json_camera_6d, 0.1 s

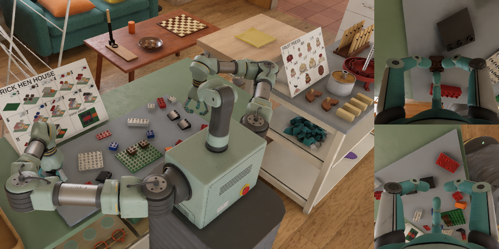R 43 -57 1623, -6 76 65, -18 63 -75, 32, tips 0 -24 133, 21 12 133, -20 12 132. L -505 209 1393, -5 75 65, 15 -64 75, 24, tips 0 20 132, 17 -10 133, -18 -10 133. Base. Camera 1965, 6 -76 -65
{"right": {"position": [0.043, -0.057, 1.623], "rotation": [0.982, 0.161, -0.102, -0.182, 0.634, -0.751], "gripper": 0.032, "thumb": [0.000, -0.024, 0.133], "index": [0.021, 0.012, 0.133], "middle": [-0.020, 0.012, 0.132]}, "left": {"position": [-0.505, 0.209, 1.393], "rotation": [-0.988, -0.136, 0.076, 0.146, -0.642, 0.753], "gripper": 0.024, "thumb": [0.000, 0.020, 0.132], "index": [0.017, -0.010, 0.133], "middle": [-0.018, -0.010, 0.133]}, "base": [0.000, 0.000, 0.000]}

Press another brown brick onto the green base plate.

{"right": {"position": [0.043, -0.057, 1.623], "rotation": [0.982, 0.161, -0.101, -0.182, 0.634, -0.752], "gripper": 0.032, "thumb": [0.000, -0.023, 0.132], "index": [0.021, 0.012, 0.132], "middle": [-0.020, 0.012, 0.132]}, "left": {"position": [-0.505, 0.209, 1.393], "rotation": [-0.988, -0.136, 0.076, 0.146, -0.642, 0.752], "gripper": 0.018, "thumb": [0.000, 0.019, 0.132], "index": [0.014, -0.008, 0.133], "middle": [-0.015, -0.009, 0.133]}, "base": [0.000, 0.000, 0.000]}
